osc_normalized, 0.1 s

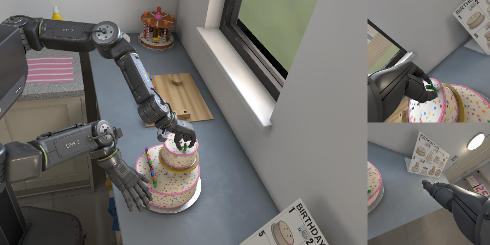R 546 -180 1130, 0 0 -100, 90 -43 0, 26, tips 58 74 72, 27 109 92, 5 116 97, -17 109 93, -38 93 80. L 686 35 1130, 12 3 -99, -91 -40 -12, 11, tips 13 -23 105, 13 -56 105, 5 -37 61, -8 -34 55, -18 -33 50. Base. Camera 678 -719 1909, -1 75 -67, 98 12 12

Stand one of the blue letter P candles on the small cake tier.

[0.000, -0.002, 0.000, 0.000, 0.000, 0.000, 0.35, 0.000, 0.000, 0.000, 0.000, 0.000, 0.000, 0.000, 0.000, 0.000, 0.000, 0.000, 0.000, 0.000, 0.000, 0.000, -0.037, 0.074, 0.041, 0.000, 0.000, 0.000, 0.73, 0.000, 0.000, 0.000, 0.000, 0.000, 0.000, 0.000, 0.006, 0.006, 0.000, 0.000, 0.000, 0.000, 0.000, 0.000, 0.000, 0.000, 0.000]
